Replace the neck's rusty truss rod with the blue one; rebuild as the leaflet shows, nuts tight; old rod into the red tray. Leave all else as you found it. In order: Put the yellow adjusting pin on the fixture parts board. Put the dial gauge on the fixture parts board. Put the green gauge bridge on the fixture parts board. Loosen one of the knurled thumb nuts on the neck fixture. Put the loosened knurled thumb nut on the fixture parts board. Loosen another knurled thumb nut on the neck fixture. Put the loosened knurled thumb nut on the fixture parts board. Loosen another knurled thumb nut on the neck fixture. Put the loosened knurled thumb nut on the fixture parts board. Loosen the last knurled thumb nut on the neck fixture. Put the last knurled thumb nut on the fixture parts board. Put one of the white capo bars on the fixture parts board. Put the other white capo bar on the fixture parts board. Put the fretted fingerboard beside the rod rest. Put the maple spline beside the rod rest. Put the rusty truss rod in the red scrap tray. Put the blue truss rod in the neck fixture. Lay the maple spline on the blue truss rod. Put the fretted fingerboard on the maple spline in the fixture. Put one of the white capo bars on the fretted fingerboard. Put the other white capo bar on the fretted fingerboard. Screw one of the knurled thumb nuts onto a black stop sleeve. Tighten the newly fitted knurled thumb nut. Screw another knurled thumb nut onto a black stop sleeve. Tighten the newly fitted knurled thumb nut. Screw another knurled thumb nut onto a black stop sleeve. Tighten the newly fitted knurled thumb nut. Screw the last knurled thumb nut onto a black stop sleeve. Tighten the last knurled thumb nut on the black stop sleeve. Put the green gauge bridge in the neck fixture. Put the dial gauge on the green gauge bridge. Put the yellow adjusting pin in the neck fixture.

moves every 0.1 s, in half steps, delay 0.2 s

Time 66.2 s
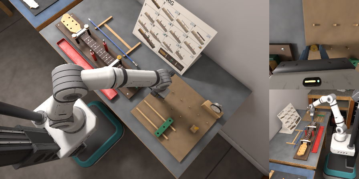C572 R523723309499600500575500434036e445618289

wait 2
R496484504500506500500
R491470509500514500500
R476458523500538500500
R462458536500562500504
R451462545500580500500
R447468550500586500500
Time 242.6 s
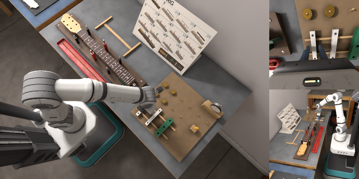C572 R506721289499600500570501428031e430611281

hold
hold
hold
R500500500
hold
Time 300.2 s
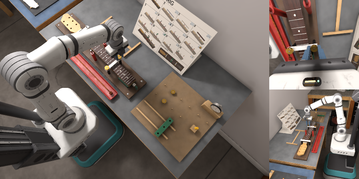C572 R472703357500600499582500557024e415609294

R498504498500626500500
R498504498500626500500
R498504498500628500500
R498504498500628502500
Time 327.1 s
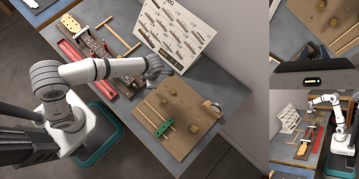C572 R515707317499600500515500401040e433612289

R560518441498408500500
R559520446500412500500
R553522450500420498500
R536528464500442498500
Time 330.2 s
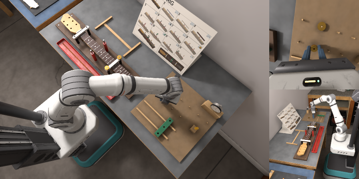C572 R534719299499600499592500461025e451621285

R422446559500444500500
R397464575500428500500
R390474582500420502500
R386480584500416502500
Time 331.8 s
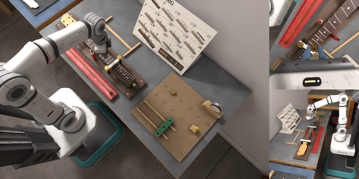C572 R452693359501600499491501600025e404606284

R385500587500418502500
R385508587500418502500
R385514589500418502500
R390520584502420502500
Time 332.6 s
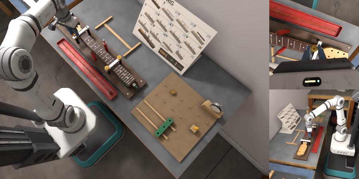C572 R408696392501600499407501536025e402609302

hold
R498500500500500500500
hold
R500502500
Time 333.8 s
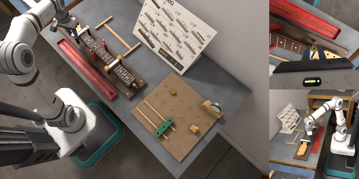C572 R405702394500600499404500529025e401611307

R500506500
hold
hold
R500504500500548500500
R500504500500598500500
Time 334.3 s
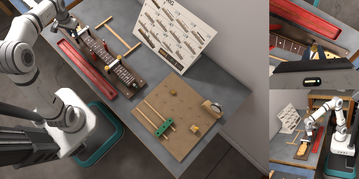C572 R405703394500600499404500529025e401611308

R500504500500624500500
R500504500500628500500
R500504500500628500500
R500504500500628500500
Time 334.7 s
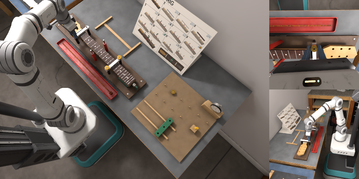C572 R405703394500600499433501574025e401611308

R500504500500628500500
R500504500500628500500
R500504500500626500500
R500504500500626500500
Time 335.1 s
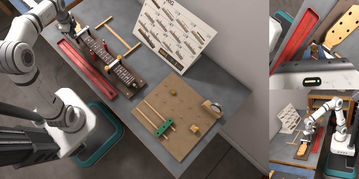C572 R405703394500600499516501599025e401611308

R500504500500628500500
R500504500500628500500
R500504500500628500500
R500504500500628500500
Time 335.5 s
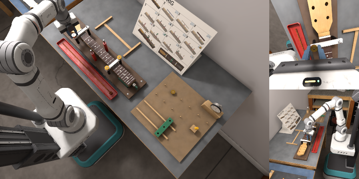C572 R405703394500600499587500549025e401611308

R500504500500628500500
R500504500500626500500
R500504500500626500500
R500504500500628500500
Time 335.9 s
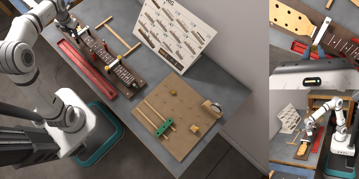C572 R405703394500600500593500463025e401611308

R500504500500628500500
R498504500500628500500
R498504500500628500500
R498504500500626500500
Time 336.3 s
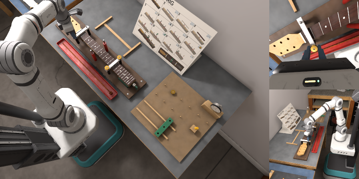C572 R405704394500600500529499404025e401611308

R498504500500626500500
R498504500500628500500
R498504500500628500500
R498504500500620500510
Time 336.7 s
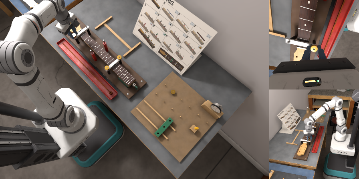C572 R405704394500600499444500417025e401611308

R500504500500580500507
R500502500500528500500
R500498500500460500500
R500498500500406500500
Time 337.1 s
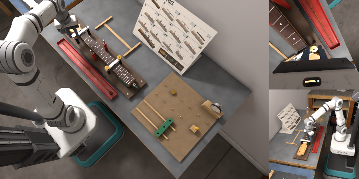C572 R405704394500600499402500480034e401611308

R500500500500378500500
R500500500500374500500
R500500500500374500500
R500500500500374500500
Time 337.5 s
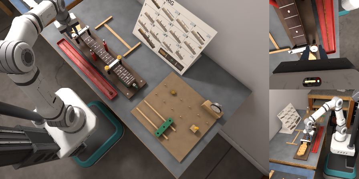C572 R405704394501600499425500434032e401611308

R500500500500372500500
R500498500500372500500
R500500500498374500500
R500500500498374500500
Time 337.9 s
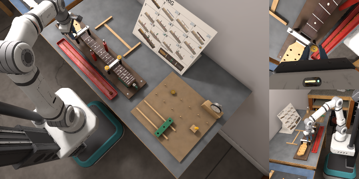C572 R405704394501600500505500400032e401611308

R500500500500374500500
R500498498500374500500
R500500498500374500500
R500500500500374500500
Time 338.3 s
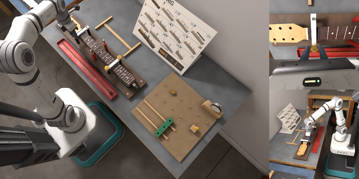C572 R405704394500600499581499441032e401611308

R500500500500374500500
R500500500500372500500
R500500500500372500500
R500500500500374500500
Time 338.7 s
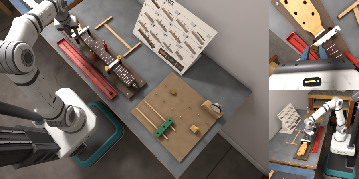C572 R405704394500600500596500526032e401611308

R500500500500374500500
R500500500500374500500
R500500500500374500500
R500498500500374500500
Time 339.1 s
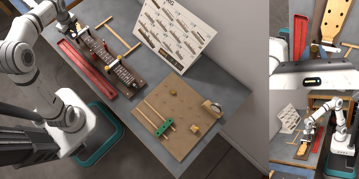C572 R405704394500600499539501592032e401611308

R500500500502374500500
R500500500502380500468
R500500500500420500500
R500498500500474500500
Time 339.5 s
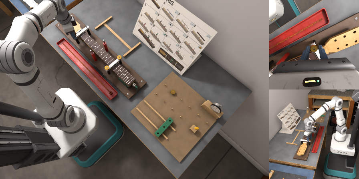C572 R405704394500600499453501588032e401611308

R500500500500542500500
R500500500500594500500
R500500500500622500500
R500500500500628500500
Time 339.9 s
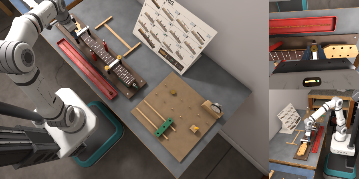C572 R405704394500600499434501575025e401611308

R500500500500628500500
R500500500500626500500
R500500500500626500500
R500500500500626500500
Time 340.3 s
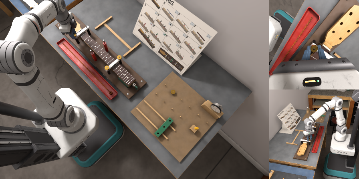C572 R405704394500600499515501599025e401611308

R500500500500626500500
R500500500500626500500
R500500500500628500500
R500500500500628500500
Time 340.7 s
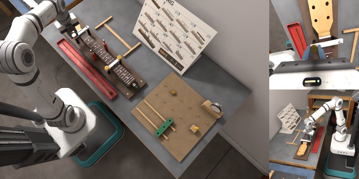C572 R405704394500600500586500550025e401611308

R500500500500626500500
R500500500500626500500
R500500500500626500500
R500500500500626500500
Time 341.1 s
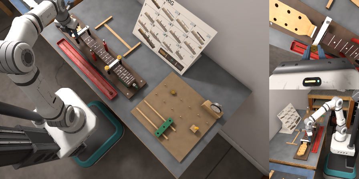C572 R405704394500600500593500464025e401611308

R500500500500626500500
R500500500500628500500
R500500500500628500500
R500500500500626500500
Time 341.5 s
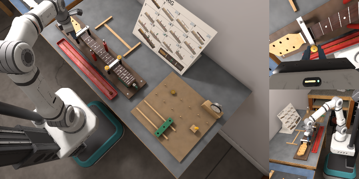C572 R405704394500600499530499405025e401611308

R500500500500626500500
R500500500500626500500
R500500500500628500500
R500500500500618500500
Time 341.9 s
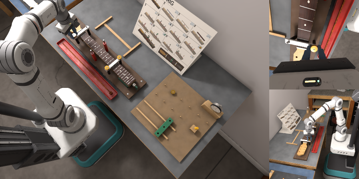C572 R405704394500600499444499417025e401611308

R500500500500576500500
R500500500500532500500
hold
hold
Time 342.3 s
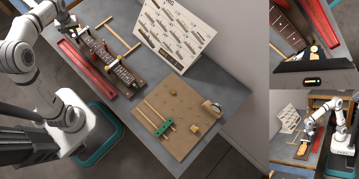C572 R405704394500600499402500479025e401611308

R500500500500502500510
R500500500500494500507
R500500500500452500500
R500500500500406500500
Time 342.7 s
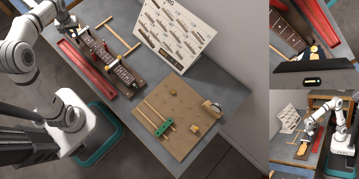C572 R405704394500600499402500483026e401611308

R500500500500380500500
R500500500500374500500
R500500500500372500500
R500498500500374500500
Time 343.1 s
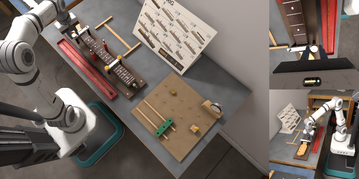C572 R405704394500600499433500426032e401611308

R500498500500374500500
R500500500500374500500
R500500500500374500500
R500500500500374500500
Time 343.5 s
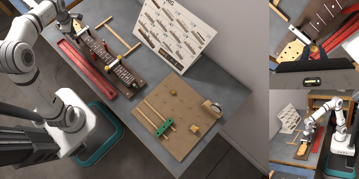C572 R405704394501600500516499401032e401611308

R500500500500374500500
R500500498498372500500
R500500498498372500500
R500500500500374500500
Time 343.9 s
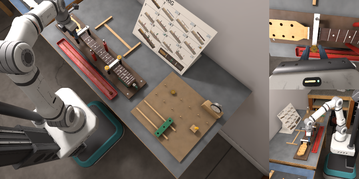C572 R405704394500600500587500451032e401611308

R500500500500374500500
R500498500500374500500
R500498500500374500500
R500500500500374500500
